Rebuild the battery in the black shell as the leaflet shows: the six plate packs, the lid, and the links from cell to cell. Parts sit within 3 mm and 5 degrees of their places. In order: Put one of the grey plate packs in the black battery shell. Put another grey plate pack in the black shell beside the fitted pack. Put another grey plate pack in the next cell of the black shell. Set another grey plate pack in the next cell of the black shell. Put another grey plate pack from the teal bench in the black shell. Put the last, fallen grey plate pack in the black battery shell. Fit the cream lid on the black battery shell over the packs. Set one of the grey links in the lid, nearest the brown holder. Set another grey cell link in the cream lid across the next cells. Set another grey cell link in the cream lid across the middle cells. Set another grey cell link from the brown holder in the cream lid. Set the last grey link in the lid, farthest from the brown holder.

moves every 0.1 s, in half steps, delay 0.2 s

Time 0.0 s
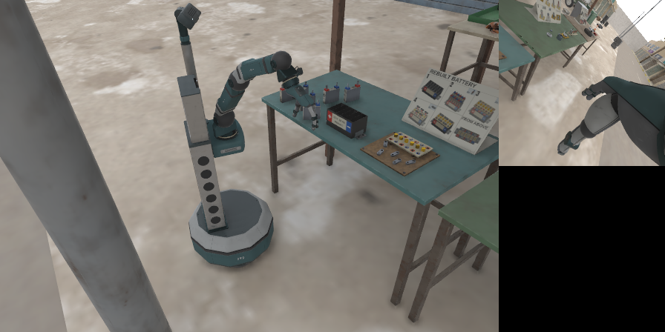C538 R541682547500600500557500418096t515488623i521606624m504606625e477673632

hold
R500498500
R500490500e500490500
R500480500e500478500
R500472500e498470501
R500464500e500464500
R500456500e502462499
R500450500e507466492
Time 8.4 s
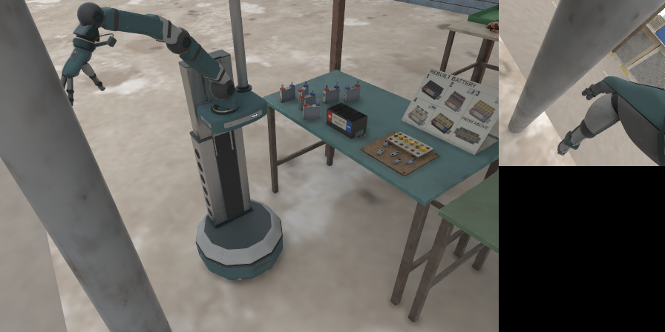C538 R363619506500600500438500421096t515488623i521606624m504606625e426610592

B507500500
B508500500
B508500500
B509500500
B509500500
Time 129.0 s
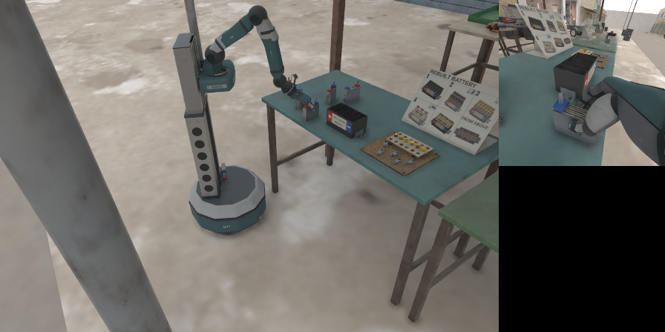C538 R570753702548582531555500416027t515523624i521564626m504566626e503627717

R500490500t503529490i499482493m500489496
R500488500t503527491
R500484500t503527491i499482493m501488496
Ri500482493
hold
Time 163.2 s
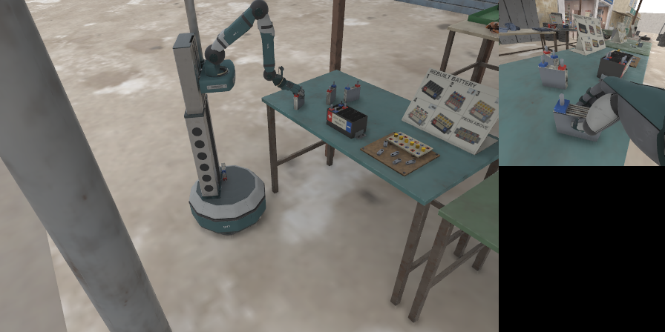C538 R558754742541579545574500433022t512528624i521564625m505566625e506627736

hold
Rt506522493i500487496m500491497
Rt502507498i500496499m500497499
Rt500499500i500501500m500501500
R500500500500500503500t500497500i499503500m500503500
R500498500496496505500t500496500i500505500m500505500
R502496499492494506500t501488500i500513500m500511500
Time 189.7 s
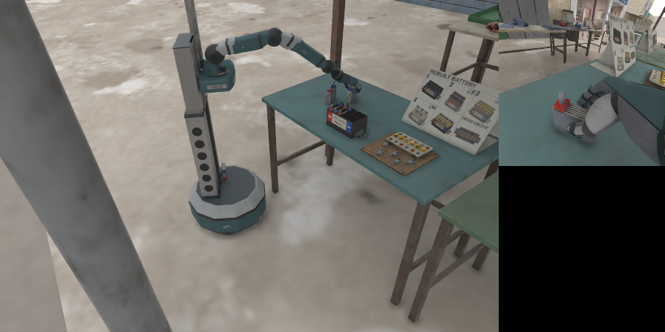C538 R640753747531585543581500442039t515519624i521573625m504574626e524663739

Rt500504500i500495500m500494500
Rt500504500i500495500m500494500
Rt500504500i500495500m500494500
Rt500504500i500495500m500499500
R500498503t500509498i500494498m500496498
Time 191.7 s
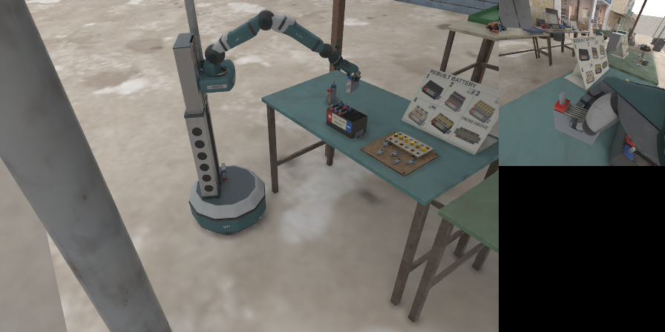C538 R631721719536585538573500431022t515527624i520564625m503564626e513637729

R468488399498514501500
R467494398498514501500
R467496398498514501500
R467494400500514500500
R468494405500514500500
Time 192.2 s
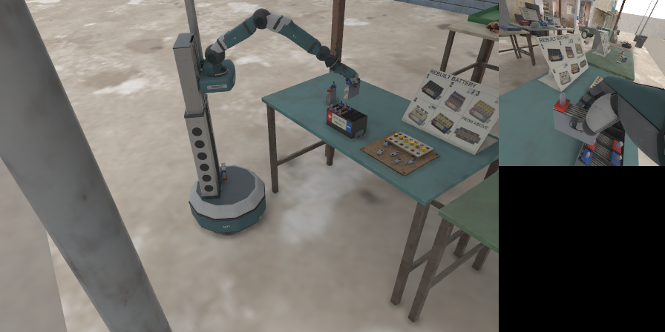C538 R623718691540586531563500422022t515527624i520564625m503564626e508632720

R474496420498512501500
R480500438498508501500
R485504456500506500500
R488506469500504500500
R490508480
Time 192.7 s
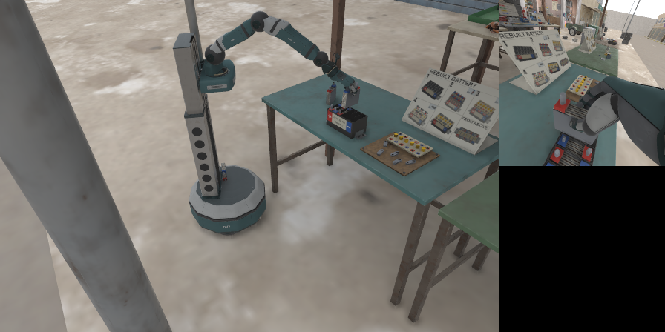C538 R617719669542587526553500415022t514527624i520564625m503564626e505634710

R493510488500502500500
R496510495
R499508498
R497504500
R497502500
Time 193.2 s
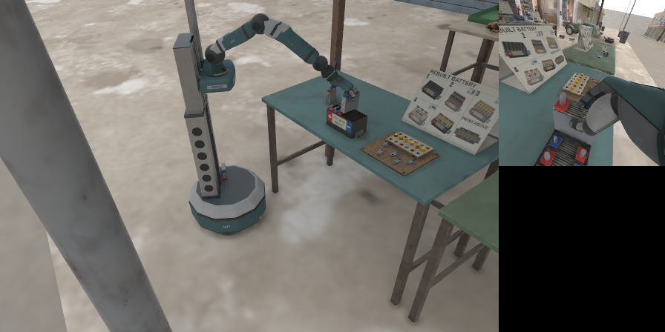C538 R616723666543587526552500415022t514527624i520564625m503564626e506636709

R497500500
R498498501
hold
hold
hold
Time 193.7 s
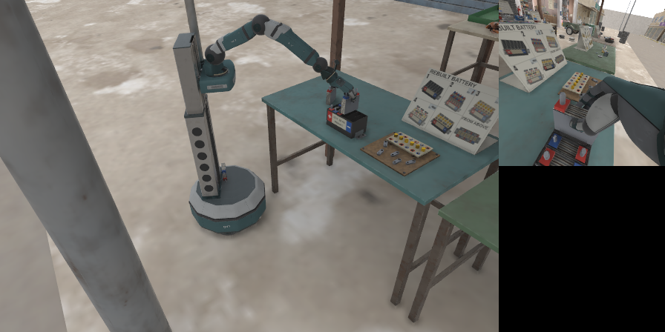C538 R616724666543587526552500415022t514527624i520564625m503564626e506636708

hold
hold
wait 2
R496498501
R496502501499500498500
R498506501t505527490
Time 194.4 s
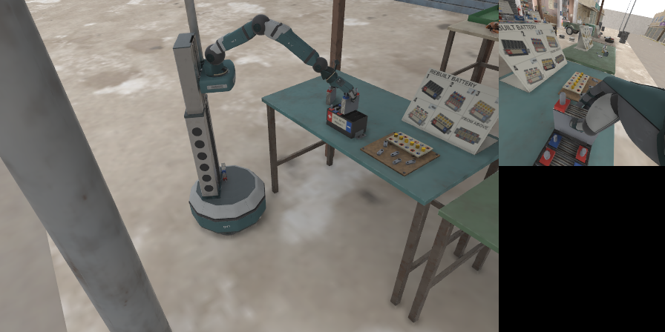C538 R616724666543587526552500415022t514527624i520564625m503564626e506636708

R498508501
R498508501
R497506500
R497504500
R497502500
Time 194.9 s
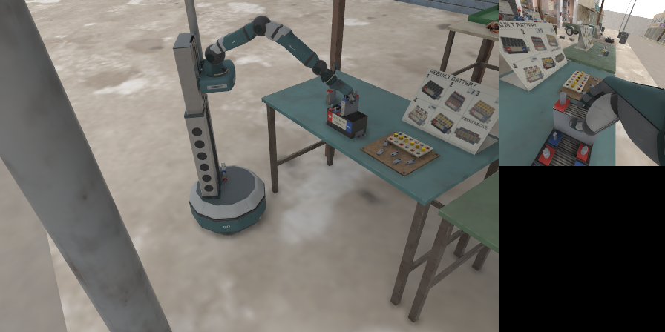C538 R615728666543587525552499415022t515527624i520564625m503564625e507638708

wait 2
R498494501
hold
R498496501
R498504501
R498516501
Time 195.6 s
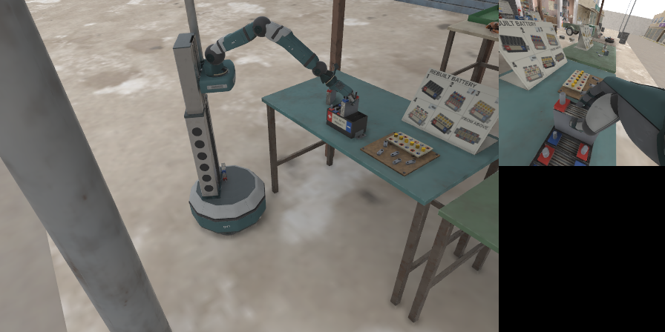C538 R615729666543587525552499415022t515527624i520564625m503564625e507638708

R497530500
R497538500
R497538500
R497534500
R497526500
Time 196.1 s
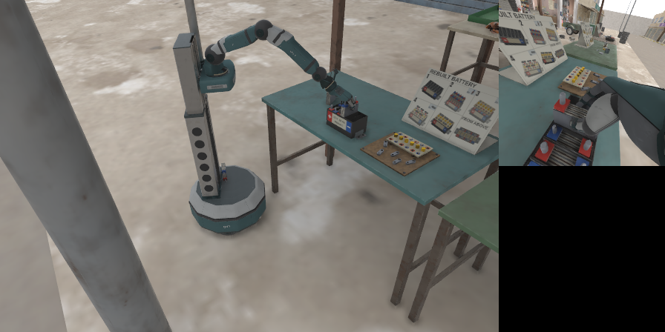C538 R615737666543587525552499415022t515527624i520564625m503564626e509642707

R497514500
R497504500
hold
hold
R498502501t502514496i500491497m501494498
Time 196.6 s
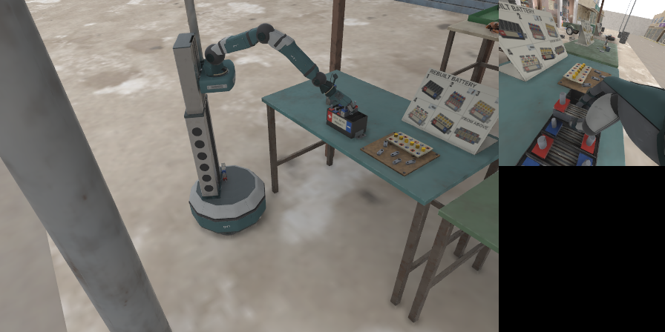C538 R615743666543587525552499415022t515527624i520564625m504564625e511647706

Rt499500500i500499500m500500501
R498500501t500498500i500502500m500502500
Rt500497500i500504500m499505500
Rt501491500i500511500m500511499
Rt500491500i500511500m500511500
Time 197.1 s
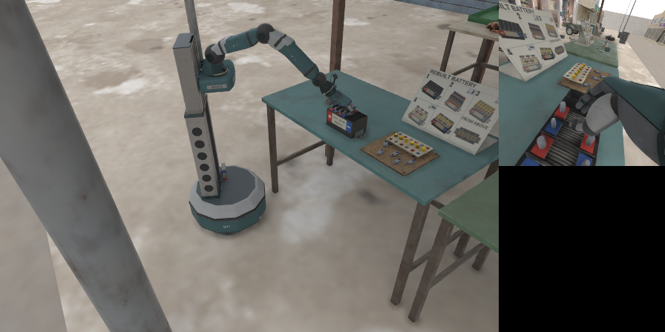C538 R615743666543587525552499415024t515525624i520565625m504565626e511647706

hold
hold
Ri501501500
hold
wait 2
R500490500
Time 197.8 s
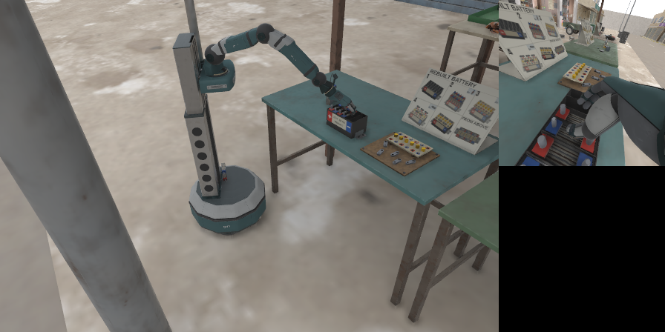C538 R615743666543587525552499415046t515516624i521577625m504577625e511647706

R500476500
R500466500
R500464500
R500472500
hold
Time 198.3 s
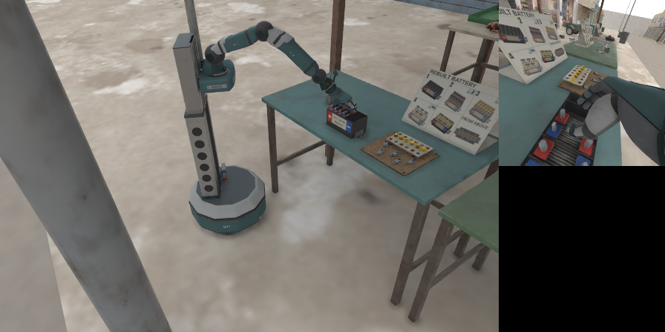C538 R615737666543586525552499415046t515516624i521577625m504577625e509643707

R500496500
hold
hold
R499496516500498500500
R498490538500494500500
R495482571498490501500
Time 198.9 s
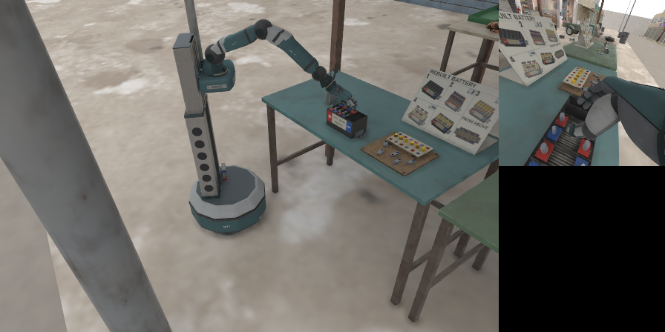C538 R615735666543587525552499415046t515516624i521577625m504577625e509642707

R492478598500486503500
R489478614500482503500
R490480621500480503500
R490486626500480503500
R492492628500478503500
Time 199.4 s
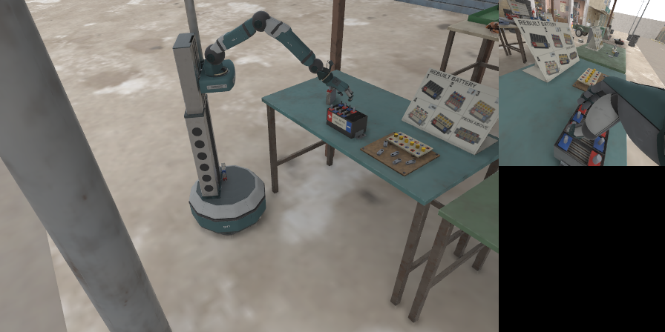C538 R613730690539587530563499422046t515516624i521577625m504577625e506630719

R493500629500478503500
R491508630500478503500
R490516629500478503500
R492520625500478503500
R494522614500480503500
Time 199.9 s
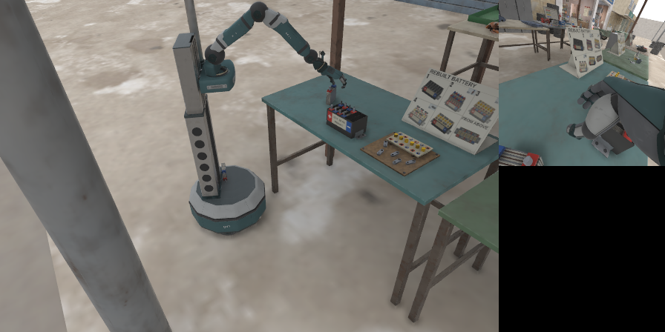C538 R610729721531588535576499435046t515516624i521577625m504577625e505626729

R492522595498482501500
R495524561500488500500
R497524530
R498516511
hold
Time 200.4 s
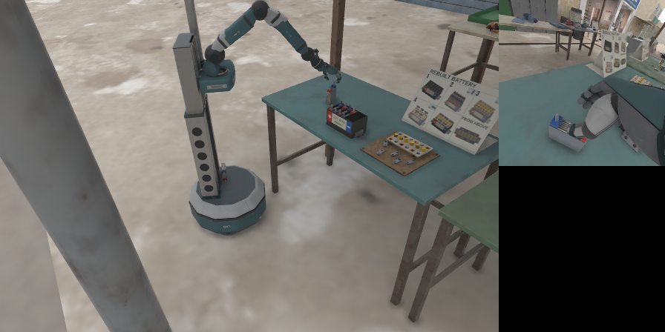C538 R608736748524589538586500448046t515516624i521577625m504577625e508628740

hold
hold
R503510500
R504520499
R502532499
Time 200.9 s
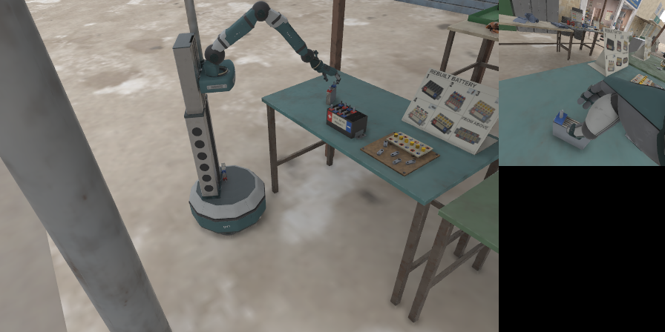C538 R607738748524589539586500449046t515516624i521577625m504577625e508629740

R499544498
R502546499
R502546499
R500536500
R499526498
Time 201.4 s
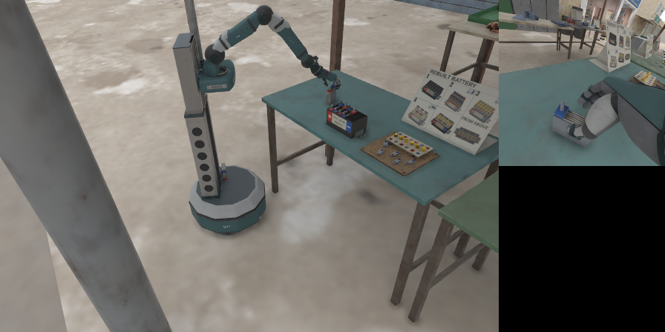C538 R608747748523589539586500449046t515516624i521577625m504577625e512635740

R499512498
hold
hold
R500500500
hold
R500502500
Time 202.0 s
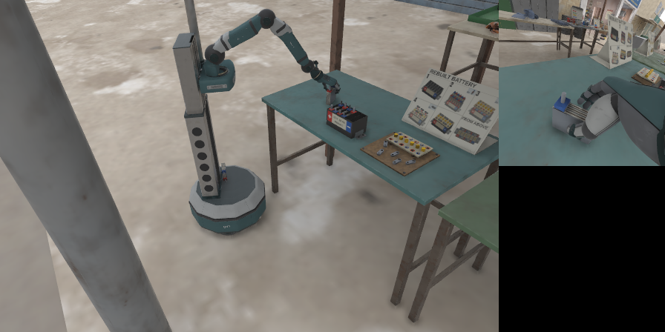C538 R608753748524589539586500449046t515516624i521577625m504577625e515639740

hold
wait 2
R502498499502502499500t500505500i500495500m500495500
hold
R499500498t500505500i500495500m500495500
Rt500504500i500495500m500495500
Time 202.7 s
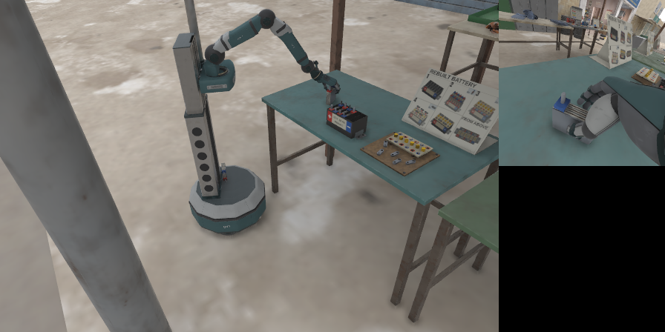C538 R608753748524589539585500448041t515518624i521574625m504574625e515639740

Rt500504500i500495500m500495500
Rt500504500i500495500m500495500
Rt500504500i500495500m500495500
Rt500504500i500495500m500495500
R500498500t500499500i500495500m500495500
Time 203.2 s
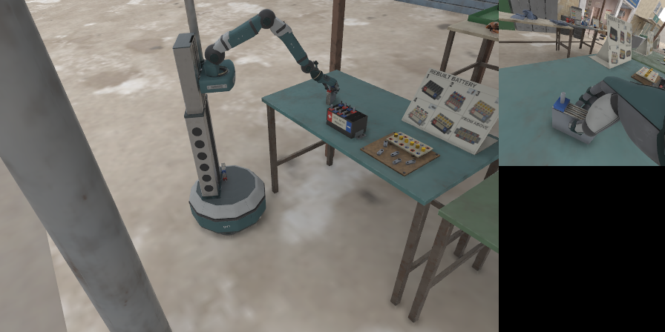C538 R608753748524589539585500448027t515524624i521566625m504567625e515639740

Rt501505499i499496499m500498499
R500496500t502517496i499491497m501495498
R498492501t503528491i499485494m501493496
R500484500t503529490i499483493m501491496
R500472497t503529490i499481493m500489496
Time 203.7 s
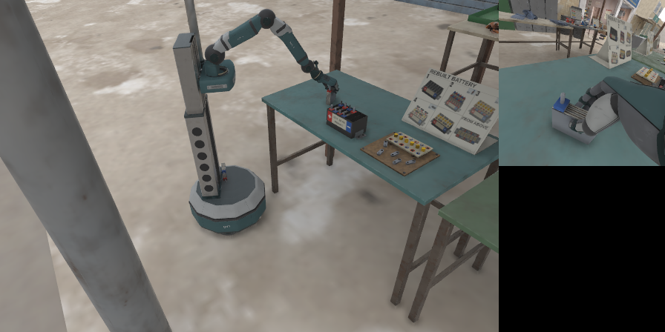C538 R608753748524589539585500448023t515526624i521563626m504564626e515639740

R502452489500502500500
R501432474500504500500
R503422453500508500500t505529490
R507420435502512499500
R509422424500512500500
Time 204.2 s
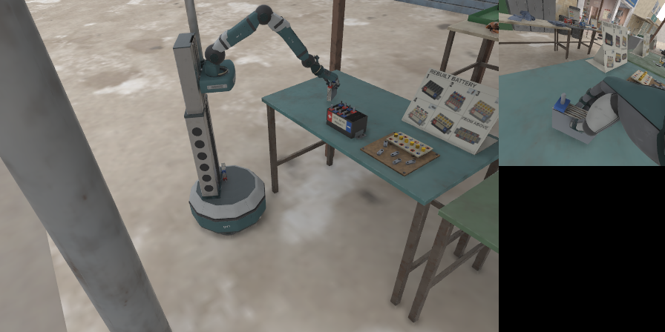C538 R608742744525589539584500446022t514526624i520563625m504564626e511633739

R509426417500514500500
R510432411500514500500
R509440407500514500500
R510452401500516500500
R509464397500516500500
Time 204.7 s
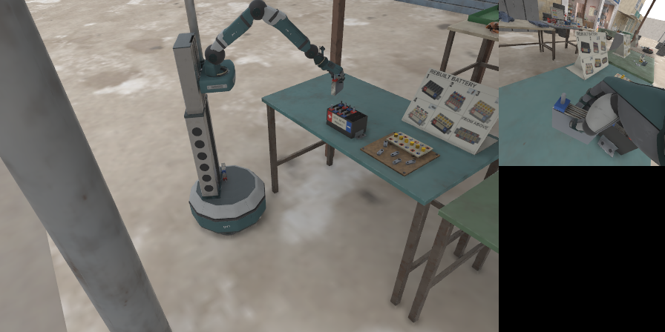C538 R611723722530589535576500436022t514526624i520563625m504564626e504624731

R511478393499516498500
R511490390499516498500
R510496391500516500500
R509494390500516500500
R509492390499516498500
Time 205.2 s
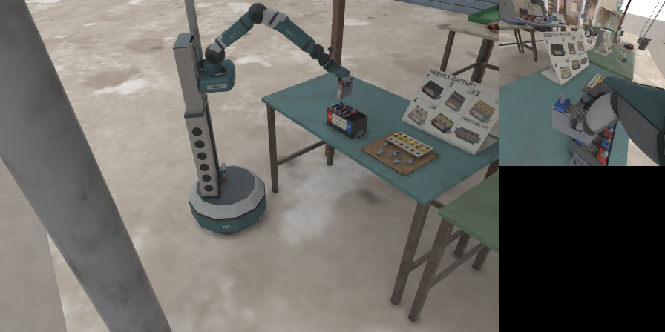C538 R615718694535589531566500425022t514526624i520563625m504564626e503626721

R509494394499514498500
R507498411500512500500
R504500430500508500500
R502502449499506498500
R502504462499504498500
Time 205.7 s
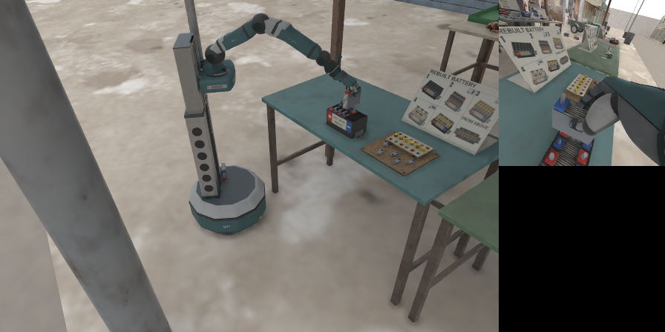C538 R618718667538589526555501417022t514526624i520563625m504564626e506635710

R501506474499504498500
R498510484
R498510494
R497510500
R498506501
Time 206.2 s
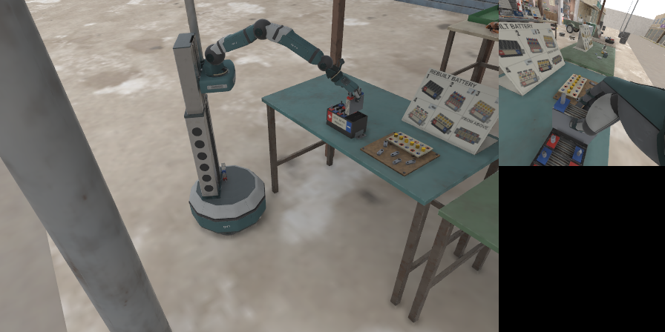C538 R619721659539589524553500415022t514526624i520563625m504564626e508641706

R498502501
R498498501
R498498501
hold
hold
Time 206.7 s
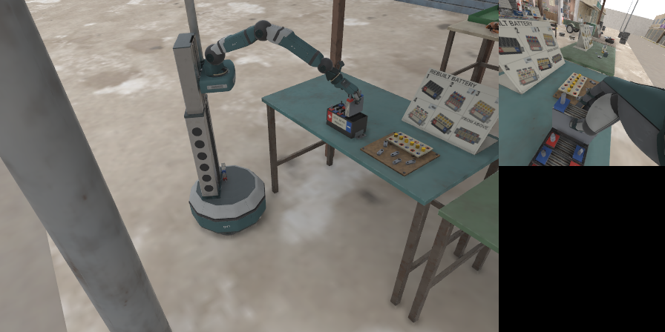C538 R619724659539589524553500415022t514526624i520563625m504564626e509643705

hold
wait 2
R497492500
hold
R497492502
hold
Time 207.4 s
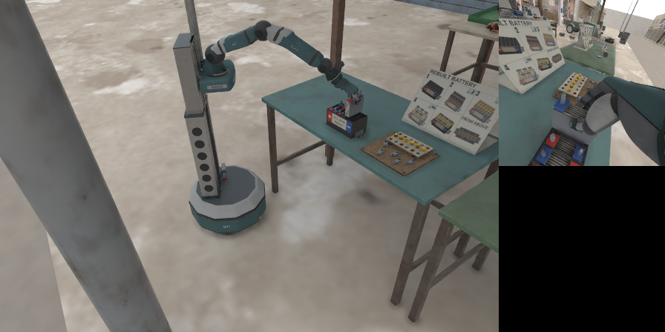C538 R619724659539589524553500415022t514526624i520563625m504564626e508643705

hold
R499498498
R499500498
R499504498503502500500
R499504498
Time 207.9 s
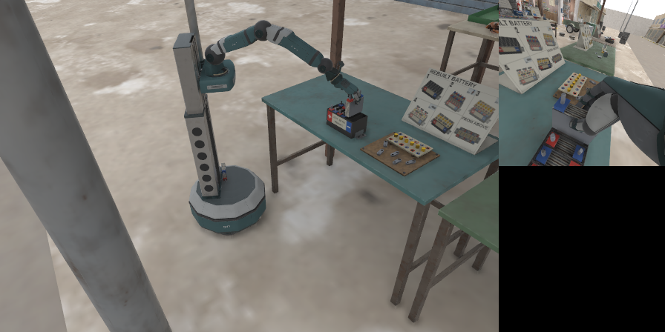C538 R619724659539589524553500415022t514526624i520563625m504564626e508643705

R497506500500500500500
R498506501
R498504501
R498502501
R498502501
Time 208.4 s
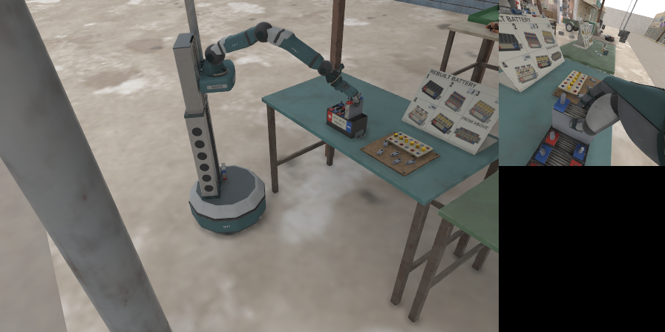C538 R619728659539589525552501415022t514526624i520563625m504564626e509644705

R498500501
hold
hold
R497504500
R497516500
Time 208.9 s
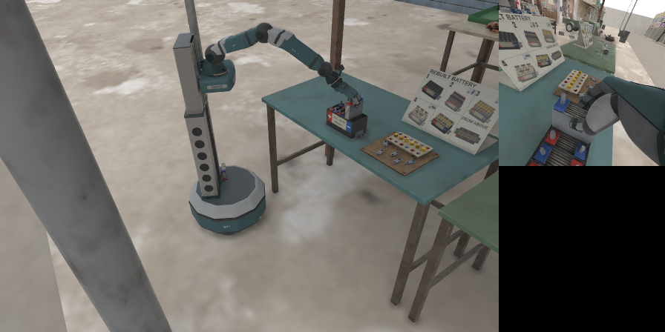C538 R619729659539589525552501415022t514526624i520563625m504564626e510645705

R498530501
R498538501
R498538501
R498534501
R498524501
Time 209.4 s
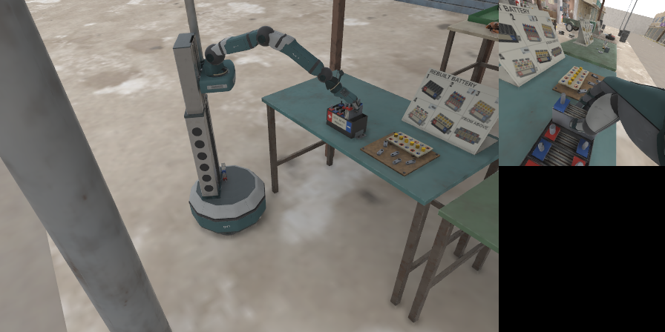C538 R619737659539589525552501415022t514526624i520563625m504564626e511649704

R498514501
hold
R497498500
hold
hold
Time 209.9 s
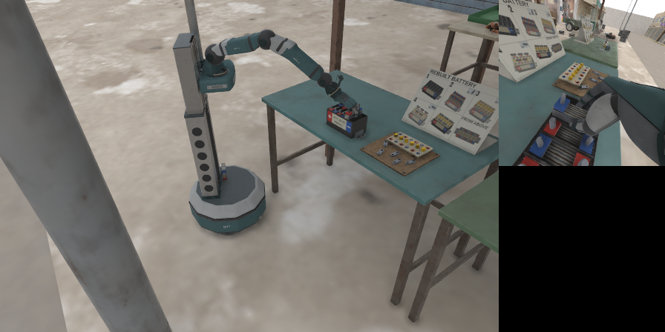C538 R619743659540589524552500415022t514526624i520563625m504563626e512654703

R498500501t503522493i500486495m500492496
Rt501508498i500495499m500497499
Rt500499500i500501500m500501500
Rt500497500i500503500m500503501
Rt500496500i500505500m500505500
Rt501490500i500513500m500513500
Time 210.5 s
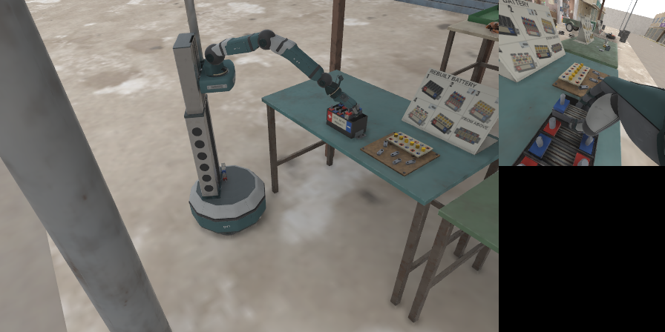C538 R619743659540589524552500415024t514525625i520564626m504564625e512654703

Rt501492500
Rt501496500i501507500
hold
R501500502
hold
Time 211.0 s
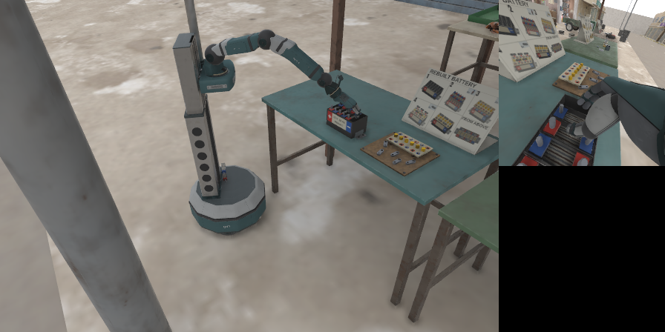C538 R619743659539589525552500415045t515516624i521576625m504577626e512654703

hold
R500496500
R500484500
R499470498
R499464498
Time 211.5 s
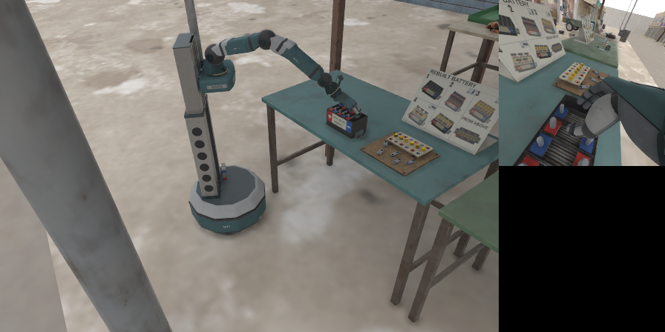C538 R619743659539589525552501415045t515516624i521577626m504577626e512654703

R500466500
R500480500
R500492500
hold
hold
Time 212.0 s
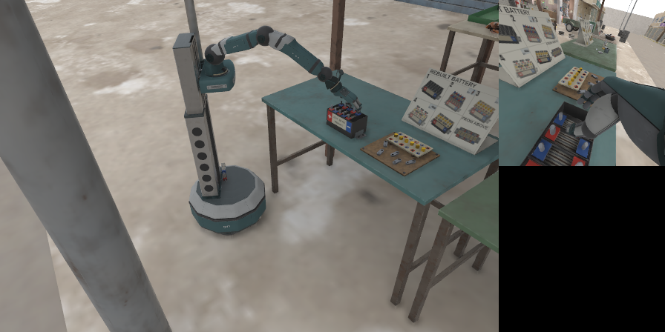C538 R619735659539589525552500415045t515516624i521577626m504577626e511649704

hold
hold
R502502499
hold
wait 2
R488496501
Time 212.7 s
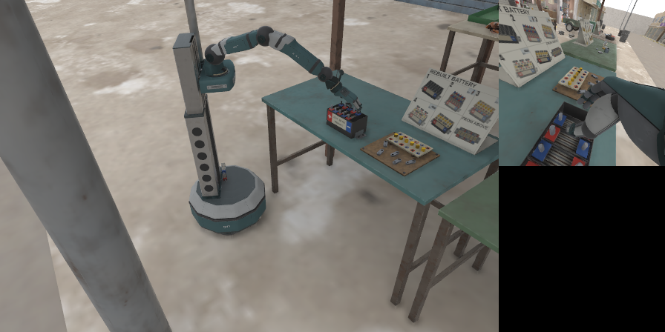C538 R619735659539589525552501415045t515516624i521577626m504577626e511649704

R474492502503502500500
R454484501503506500500
R435478503504508502500
R415476503507510502500
R404476504508514504500
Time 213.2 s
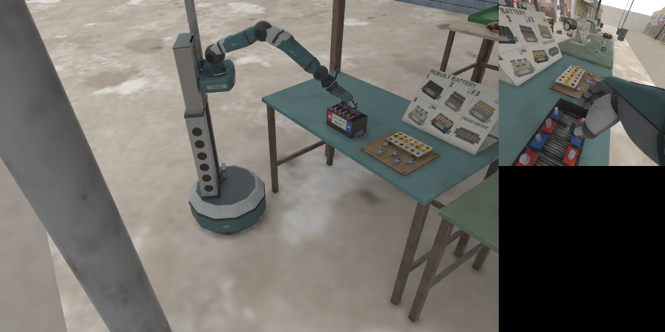C538 R610732659540588525549502413045t515516624i521577626m504577626e506639705

R398482503512516506500
R394492498516520508500
R396502497520524510500
R398510496523528511500
R404514494523528511500
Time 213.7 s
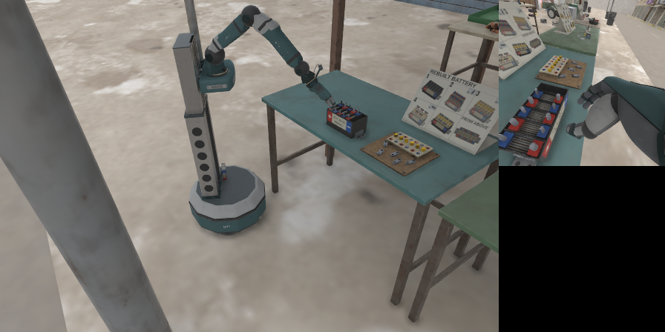C538 R582729659541587529532515407045t515516624i521577626m504577626e492622706

R408518493523528511500
R410520496523530511500
R413520499521530512500
R412518502521530512500
R415520505521530512500
